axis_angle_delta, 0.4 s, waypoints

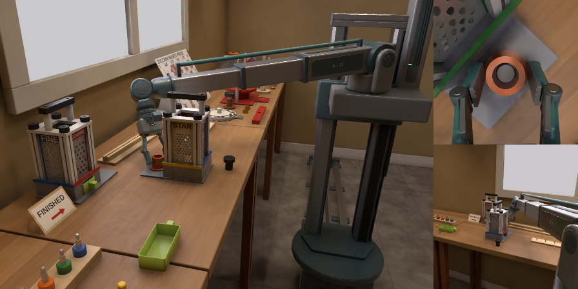R 594 -671 37, 34 36 -87, 72 -69 0, 50. Base. Camera 1564 -239 508, -90 -22 -37, -24 97 2

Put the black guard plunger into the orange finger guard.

position: -2.5 -1.0 3.2; rotation: 0.27 0.53 -0.81 1.3; gripper: 5.6
